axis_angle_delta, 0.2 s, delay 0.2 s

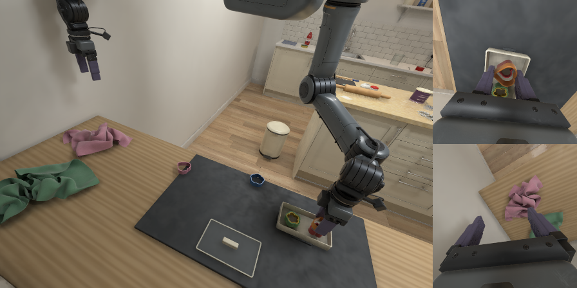R 464 -454 262, 0 0 -100, 0 100 0, 94. L 263 492 60, 0 0 -100, 96 29 0, 45. Base. Camera 760 420 570, -65 -47 -60, -65 75 12

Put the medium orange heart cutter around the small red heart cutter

right position: 0.0 0.0 0.0
left position: -0.1 0.0 -0.6; rotation: 0.42 -0.44 0.80 0.2; gripper: 3.5
